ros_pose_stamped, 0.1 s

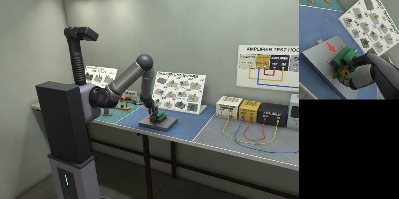R 412 -231 86, 0 1 -100, 100 1 0, 17, tips 13 24 104, 20 54 105, 5 55 104, -9 34 50. Base. Camera -867 -1021 766, 79 50 -35, 51 -86 -6
pose: {position: {x: 0.4116, y: -0.2308, z: 0.0858}, orientation: {x: -0.703, y: -0.711, z: -0.002, w: 0.004}}
gripper: {position: 0.0175}
thumb: {thumb_x: 0.0128, thumb_y: 0.0244, thumb_z: 0.1043}
index: {index_x: 0.0200, index_y: 0.0543, index_z: 0.1047}
middle: {middle_x: 0.0047, middle_y: 0.0546, middle_z: 0.1045}
ring: {ring_x: -0.0086, ring_y: 0.0340, ring_z: 0.0498}
base: {forward: 0.0000, left: 0.0000, turn_left: 0.000}

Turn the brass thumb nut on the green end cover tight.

pose: {position: {x: 0.4126, y: -0.2314, z: 0.0862}, orientation: {x: -0.880, y: -0.475, z: 0.001, w: 0.003}}
gripper: {position: 0.0026}
thumb: {thumb_x: 0.0148, thumb_y: 0.0484, thumb_z: 0.0943}
index: {index_x: 0.0180, index_y: 0.0443, index_z: 0.1017}
middle: {middle_x: 0.0047, middle_y: 0.0446, middle_z: 0.1005}
ring: {ring_x: -0.0086, ring_y: 0.0349, ring_z: 0.0484}
base: {forward: 0.0002, left: 0.0001, turn_left: 0.000}
